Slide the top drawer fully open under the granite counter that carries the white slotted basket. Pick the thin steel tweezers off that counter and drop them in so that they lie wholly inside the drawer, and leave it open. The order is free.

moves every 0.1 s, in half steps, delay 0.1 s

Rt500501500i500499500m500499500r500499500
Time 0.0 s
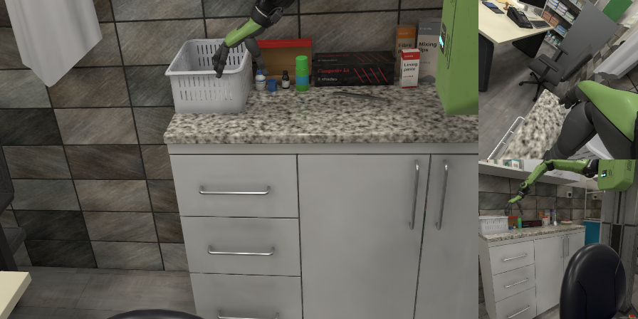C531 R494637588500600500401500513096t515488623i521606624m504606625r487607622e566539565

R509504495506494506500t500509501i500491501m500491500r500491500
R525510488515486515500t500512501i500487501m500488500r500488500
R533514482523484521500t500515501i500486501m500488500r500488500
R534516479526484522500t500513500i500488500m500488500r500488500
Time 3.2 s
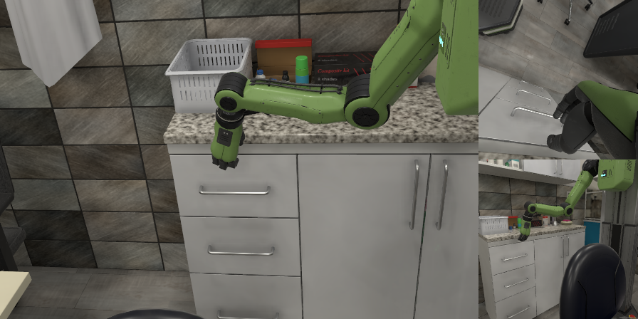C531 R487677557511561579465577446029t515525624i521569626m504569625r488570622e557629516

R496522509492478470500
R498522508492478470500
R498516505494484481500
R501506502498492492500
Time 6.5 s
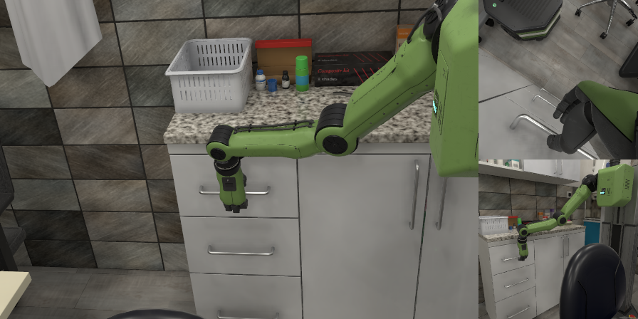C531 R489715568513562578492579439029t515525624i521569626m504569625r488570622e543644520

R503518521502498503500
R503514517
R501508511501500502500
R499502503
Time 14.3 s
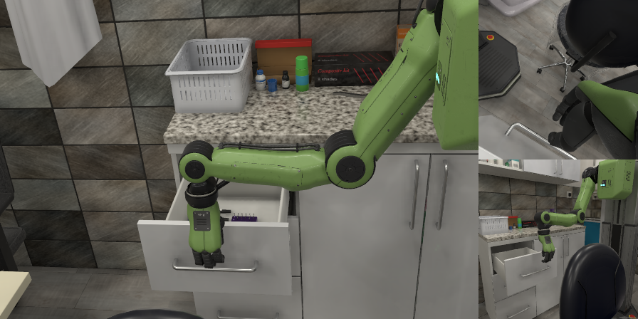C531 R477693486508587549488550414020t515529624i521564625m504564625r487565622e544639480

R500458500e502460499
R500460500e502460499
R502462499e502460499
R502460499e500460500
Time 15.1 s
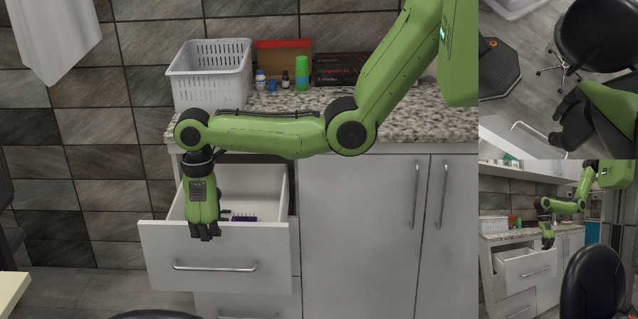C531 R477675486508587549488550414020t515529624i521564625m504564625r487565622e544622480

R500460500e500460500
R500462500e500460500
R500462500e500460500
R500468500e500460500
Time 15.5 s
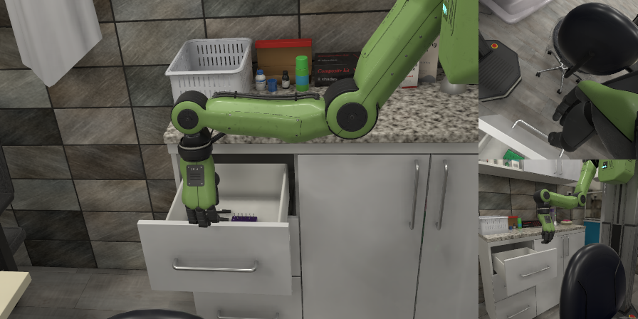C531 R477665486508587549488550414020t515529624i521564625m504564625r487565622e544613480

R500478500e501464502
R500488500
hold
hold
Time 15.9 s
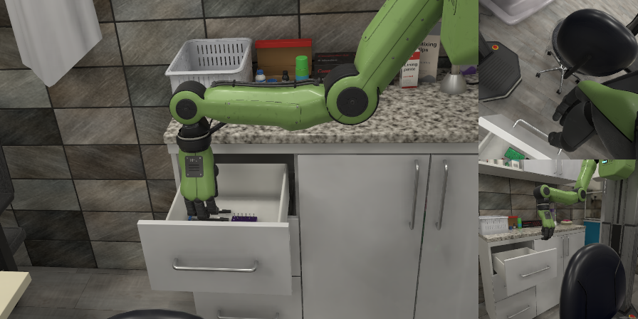C531 R477663486508587549488550414020t515529624i521564625m504564625r487565622e544608480

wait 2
R500500500t500499500i500501500
Rt500493502i500509502m500495496r500497499
Rt500479503i498524503m501482480r501484488
Rt500467500i495534499m502479463r503474467
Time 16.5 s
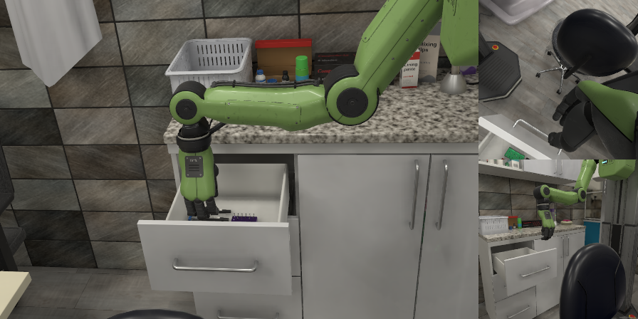C531 R477663486508587549488550414025t515525625i521570627m504560622r487562621e544608480

Rt501467497i495530495m502486461r503480455
Rm501498475r501493461
Ri499509497m500500489r500500481
Rt500497499m500500495r500500494
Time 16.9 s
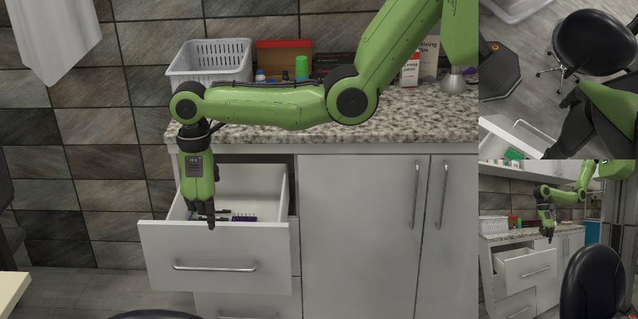C531 R477663486508587549488550414067t515490624i516601625m506543579r490539571e544608480

Rm500500496r500501497
Rm500501497
Rr500501498
hold
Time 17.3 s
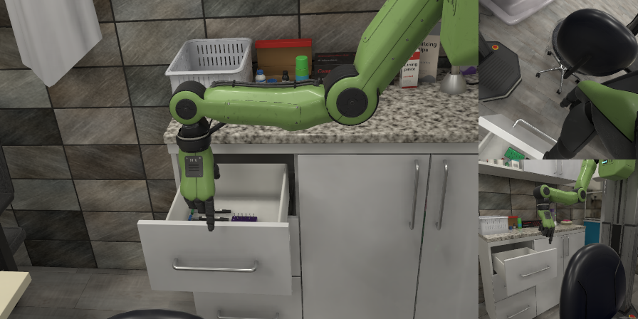C531 R477663486508587549488550414070t515488623i515602625m506544574r490540566e544608480

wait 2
R507502517502516503500t500511501i500493500
R515506535506530506500t500516500i500488500
R520506544507536508500t500515497i500488499
R520506544506536510500t499512491i499488489
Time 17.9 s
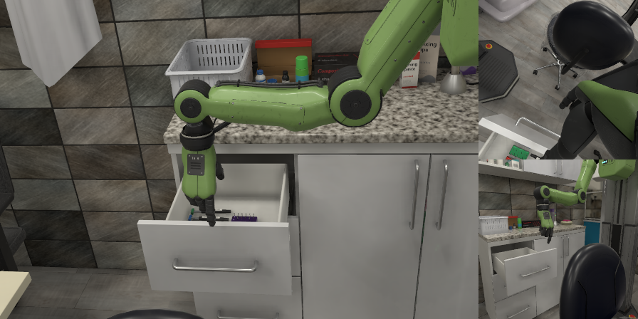C531 R480664491513586550475551418052t516501624i516592625m506544574r490540566e548611483

R518506545506536510500t500512484i500488483
R520504544505536509500t501511486i501490485
R521504546505536509500t501511491i502491492
R521504546506536510500t500504499i500499500
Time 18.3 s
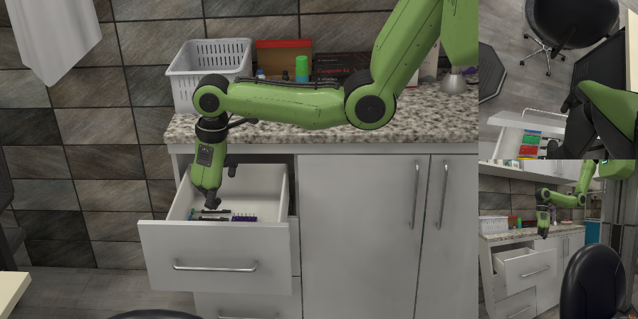C531 R485665501521585549447552433027t516518607i516576608m506544574r490540566e556615488

R522504547506534510500t500510497i501490497m500500498r500500498
R524502546506534510500t500503500i500495500m501500500r500500499
R525502545504536511500m500500501
R526502547504536511500m500500501r500500501
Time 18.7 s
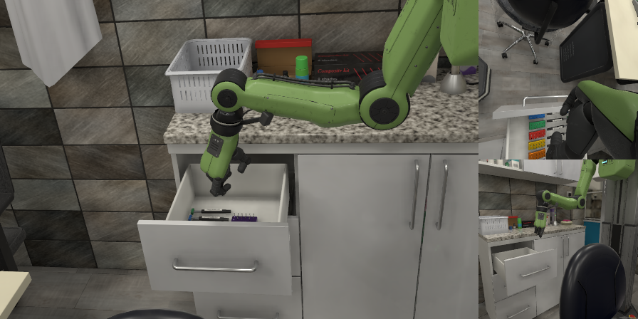C531 R490666510526585546430550449017t516524606i517569607m507544574r490540565e564618494

R525502548505534513500t500501499i500497499
R527500549505534513500t501509497i502490496m500500497r500500498
R527500549504534511500t501501500i500501500m500500499r500500501
R527502549504534511500m500500501r500500501
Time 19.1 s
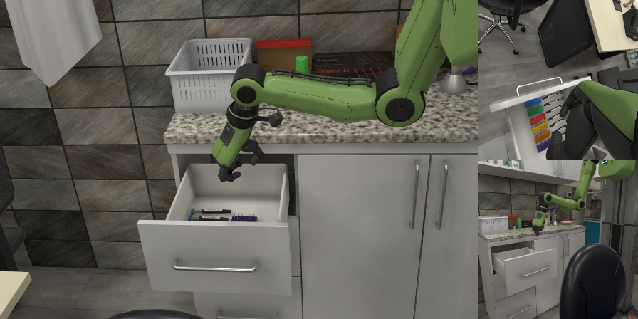C531 R496666521530586541413543475010t517528605i518564606m506543573r490540565e573620501

R528500551503536514500t500496501
R530500550503536514500
R531500551503534514500
R531500551503534514500
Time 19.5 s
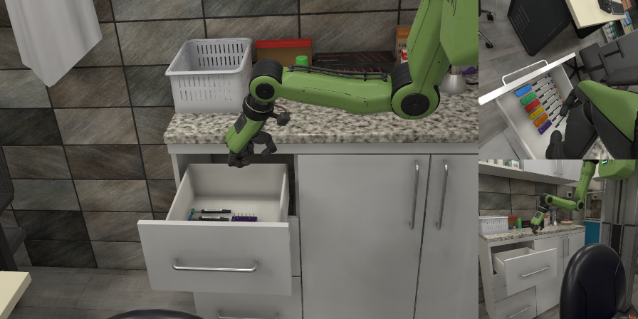C531 R502666530532588536406535497017t517525606i517569608m506544574r490540566e582620508

R533498550503534514500
R534498552502534515500
R534500552502534515500
R533500555502534515500
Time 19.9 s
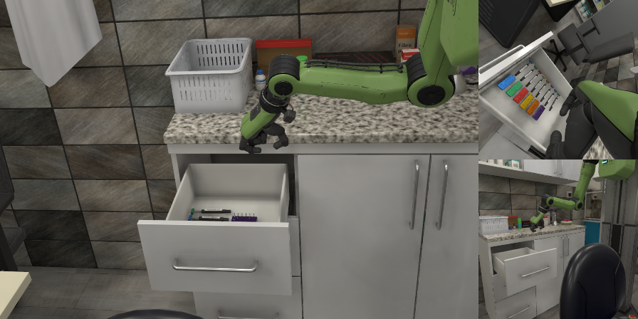C531 R509666541530591529405524522017t517525606i517570608m506544574r490540566e592618517

R535498554502534515500
R535498554502534515500
R536498556500534516500
R536498556500534516500
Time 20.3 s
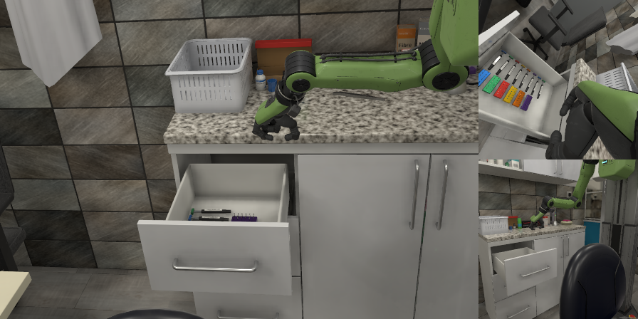C531 R518667553525594522414511549017t517525606i517570608m506544574r490540566e601613527

R537498555500534516500
R537498555500534516500
R537498555500532516500
R538498556500532516500
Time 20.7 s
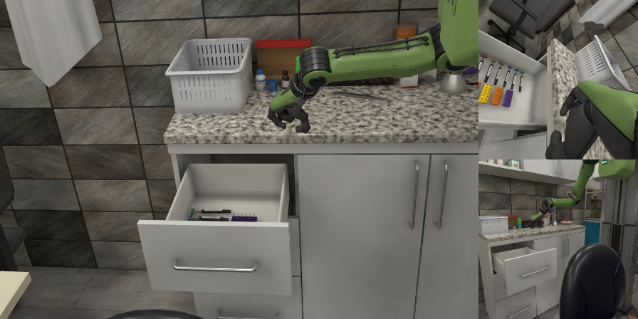C531 R526667565518597517428501569017t517525606i517570608m506544574r490540566e608606535

R538498556501534518500
R538498556499534519500
R537498555499534519500
R539498554500534516500
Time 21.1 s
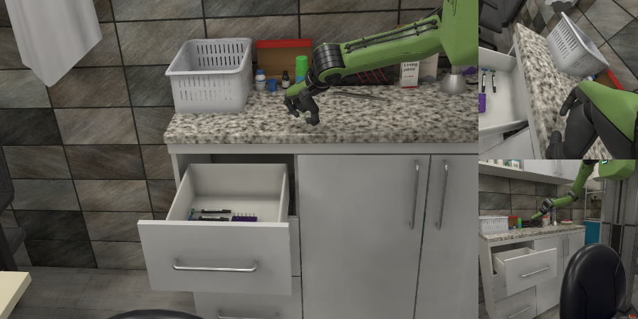C531 R534667576508599513448493585017t517525606i517570608m506544574r490540566e614598543

R539498554501532518500
R540500556499532519500
R541500553499532519500
R541498553499532519500
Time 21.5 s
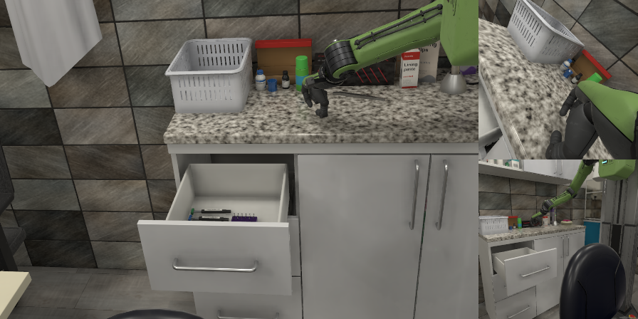C531 R541667586498599512469488594017t517525606i517570608m506544574r490540566e618590549

R540498551500532521500
R542498550500532521500
R543498549500532521500
R543500549500532521500
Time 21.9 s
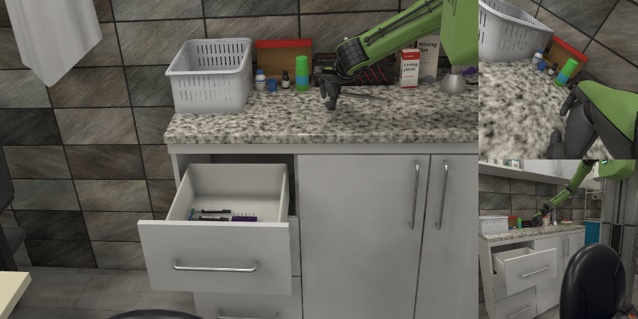C531 R550667597486598514494485599017t517525606i517570608m506544574r490540566e620583553

R542500547500532521500
R542500547500530521500
R544498546501530522500
R543498540500528521500
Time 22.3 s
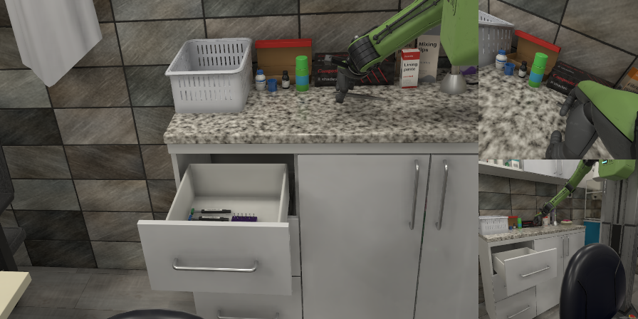C531 R559667608474595518519486597017t517525606i517570608m506544574r490540566e622578555

R527498524501518513500
hold
R500500500
hold
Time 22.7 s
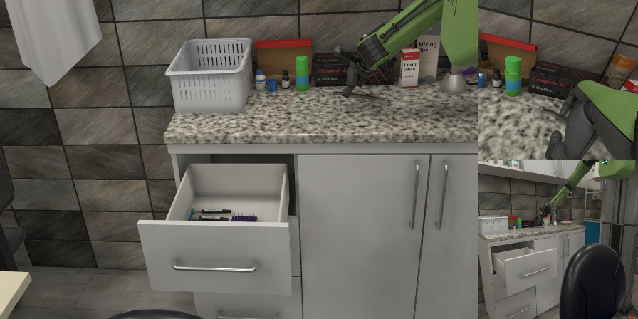C531 R564666612469592522531488594017t517525606i517570608m506544574r490540566e622577556

R501500502
R511506512499502503500
R521510525498504505500
R527514533498504508500
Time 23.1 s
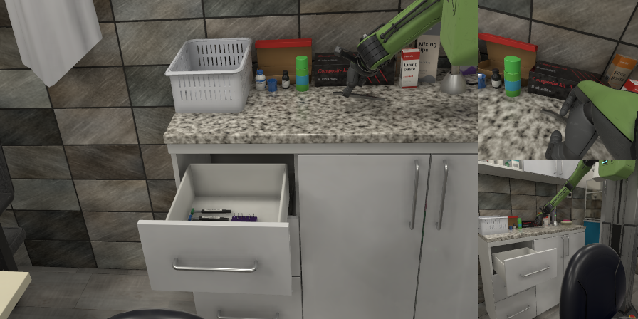C531 R566667614468592522532489594017t517525606i517570608m506544574r490540566e622577555

R528516537496504509500
R524520530497504506500
R517522523497504504500
R510522513
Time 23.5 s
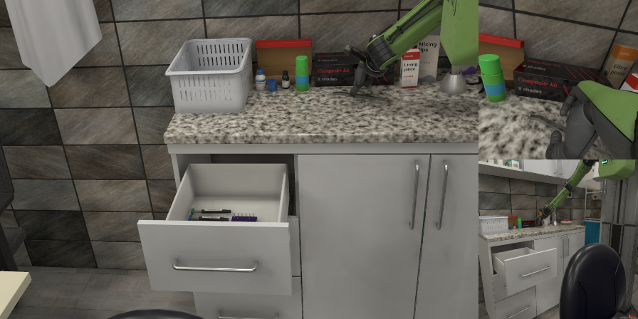C531 R571672621463591520536494593017t517525606i517570608m506544574r490540566e622581554

R503520505499502498500
R500518500
R498514497499500498500
hold
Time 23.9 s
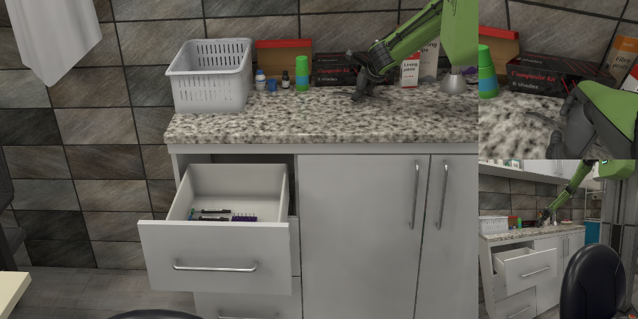C531 R572676622464591520536494593017t517525606i517570608m506544574r490540566e620585551

hold
R500500500
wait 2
R500502500
R501504502499500498500
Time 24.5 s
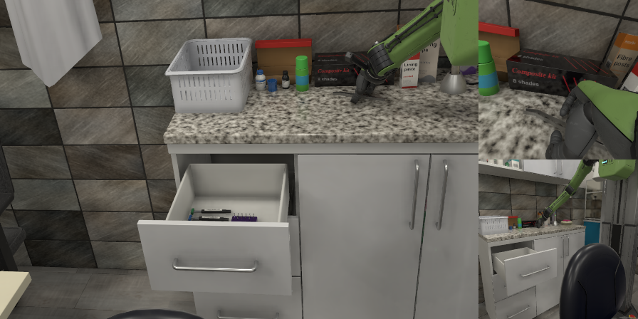C531 R572677622464591520536494593017t517525606i517570608m506544574r490540566e620586551

R501508502
R500500500500500500500
Rt498499502
hold
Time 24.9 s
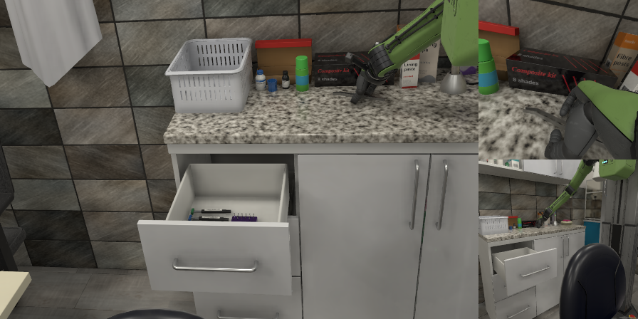C531 R572677621464591519536494593016t518525606i517570608m506544574r490540566e620586551

Rt498499502
hold
R499502503
Rt499501501i500498500
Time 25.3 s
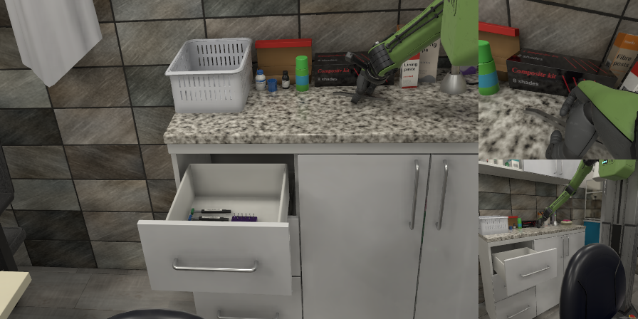C531 R572677621464591519536494593016t517525606i517570608m506544574r490540566e620586551

R499502503501500497500t500504500i500495500
hold
R500502504t500504500i500495500
Ri501495500
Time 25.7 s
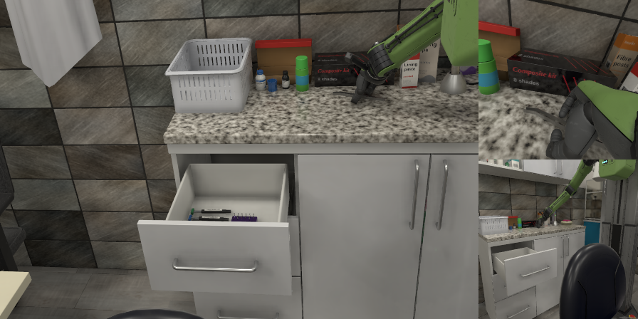C531 R572677621465592520536494593011t518528606i517565608m506544574r490540566e620586551

Ri501495500
Rt500502500i501495500
Rt499503500i500495500
Rt499504500i500495500
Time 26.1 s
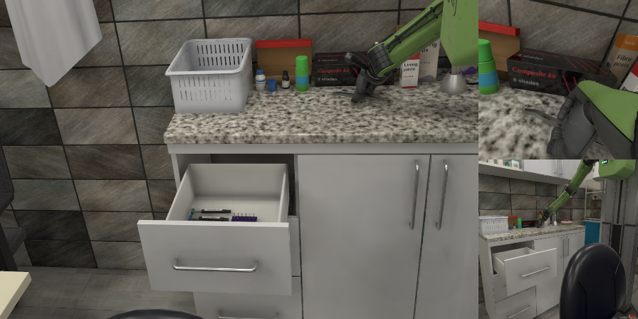C531 R572677621465592520536494593005t518531606i518558608m506543574r490540566e620586551

R501498502t499500500i500499499
R501500502t500502499i501498498m500500499r500500499
Rt500504498i501495497m500500497r500500497
R498500501i501496498
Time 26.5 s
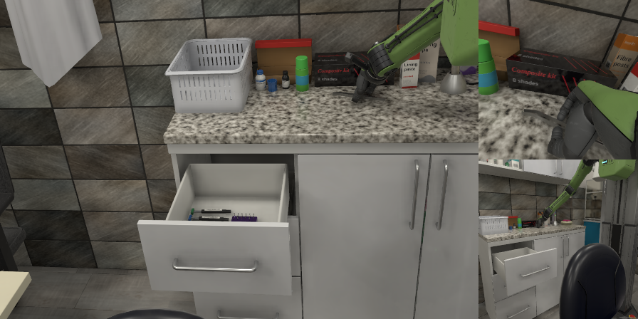C531 R572677622465592520536494593004t518532606i519558608m506544573r490540565e620586551

R498500501t500502499m500500497r500500497
Rm500500497r500500497
Rt500500499i500497498m500500497r500500497
Rm500500497r500500497
Rm500500497r500501498
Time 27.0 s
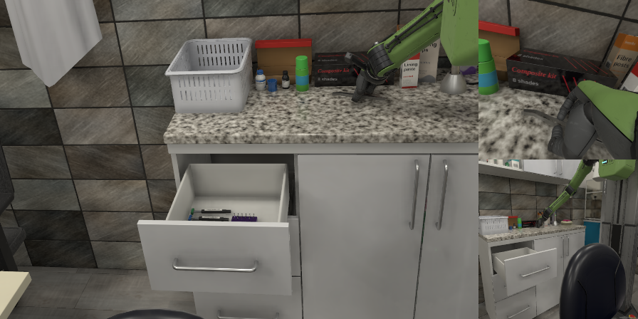C531 R572677622465592520536494593004t518532606i518558607m506544567r490541559e620586551

hold
Rr500501500
R500488500502498499500
R497474499503496498500
R483464489504490495500
